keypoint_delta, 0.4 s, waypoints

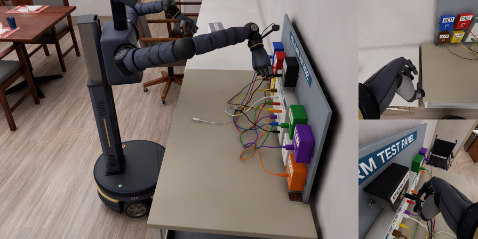R 379 671 1267, 45 89 -6, -13 0 -99, 0, tips 16 36 107, 19 52 109, 7 45 63, -10 43 56, -22 42 51. L 37 716 1932, 10 87 -49, -98 0 -19, 13, tips 17 -27 107, 17 -67 107, 6 -43 74, -10 -40 66, -21 -39 59. Base. Camera 941, -2 57 82, 100 4 0

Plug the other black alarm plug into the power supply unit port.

R505499503501499505499499496t507533471i508471468m500499501r500500501l500500501 L500500500505500501496500499t500500500i500500500m500500500l500501499 B500500500
